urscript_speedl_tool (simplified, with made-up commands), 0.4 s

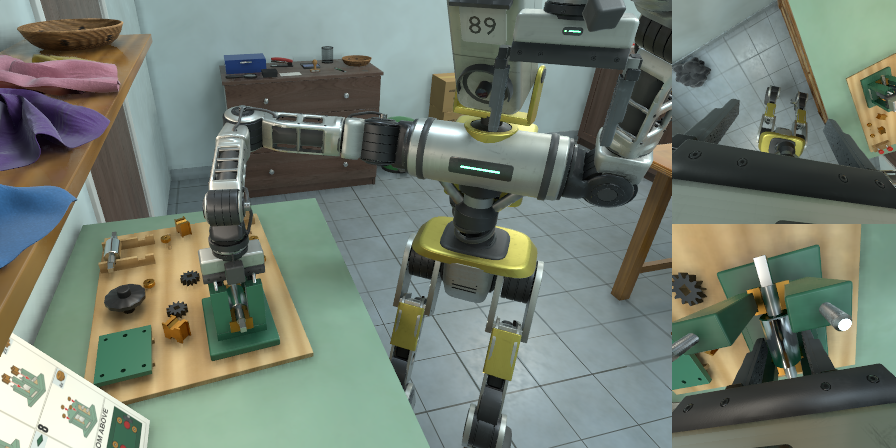R -191 590 695, 0 100 0, 94 0 33, 46. L 247 181 522, 0 100 0, -91 0 40, 110. Base. Camera 1486, 0 51 86, 100 0 0

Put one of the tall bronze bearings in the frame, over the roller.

right: speedl(in_tool([0.001, -0.020, -0.106, 0.00, 0.00, -0.22]), a=5)
right: rq_move(149)
left: speedl(in_tool([0.000, 0.000, 0.000, 0.00, 0.00, 0.00]), a=5)
left: rq_move(0)
set_base([0.000, 0.000, 0.000])
